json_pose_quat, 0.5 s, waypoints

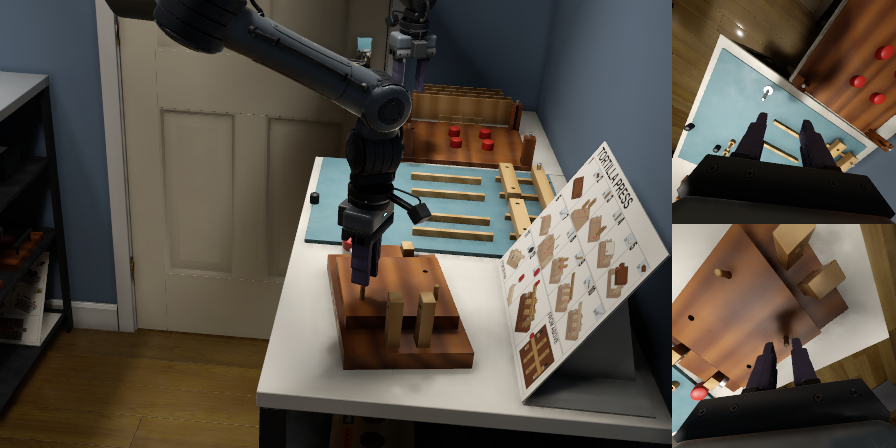R 468 -372 105, 1 0 -100, -17 -98 0, 24. L 399 329 201, 0 0 -100, 82 57 0, 46. Base. Camera 684 -1498 759, -21 87 -45, 96 26 5
{"right": {"position": [0.468, -0.372, 0.105], "rotation": [0.000, 0.996, -0.087, 0.004], "gripper": 0.024}, "left": {"position": [0.399, 0.329, 0.201], "rotation": [0.001, -0.463, -0.886, 0.000], "gripper": 0.046}, "base": [0.000, 0.000, 0.000]}

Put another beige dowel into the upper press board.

{"right": {"position": [0.441, -0.190, 0.126], "rotation": [-0.001, 0.998, -0.063, 0.001], "gripper": 0.027}}
